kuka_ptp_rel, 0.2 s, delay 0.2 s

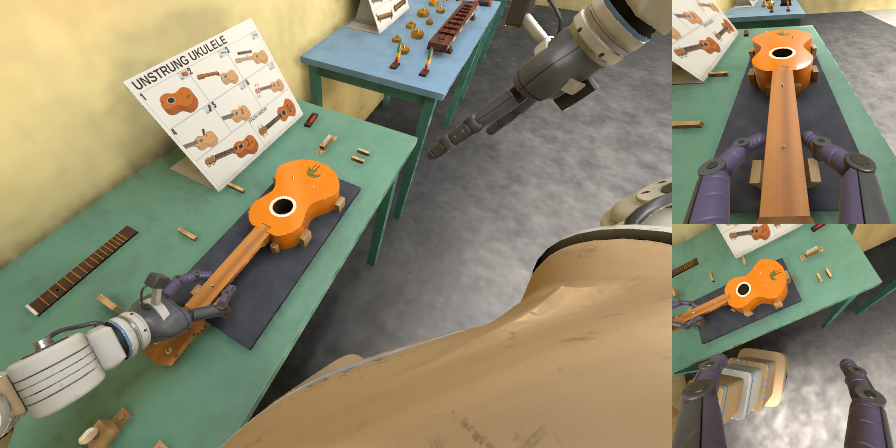R joints 39 122 -4 144 -59 33 -122, 262 -375 301, 39 20 -90, 10 -98 -17, 126, tips 0 -74 146, 0 74 147. L joints 16 24 -28 114 -56 -34 135, 381 42 54, 41 -71 -57, -87 -50 -1, 40, tips 0 28 146, 0 -28 146. Torso joints 540. Base. Head -31 54. Camera 79 -40 548, 50 -31 -81, -52 -85 0

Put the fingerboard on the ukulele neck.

L: PTP_REL {A1 0.46, A2 0.28, A3 0.16, A4 0.72, A5 -0.87, A6 -0.09, A7 1.32}
L: GRIP(49.9)
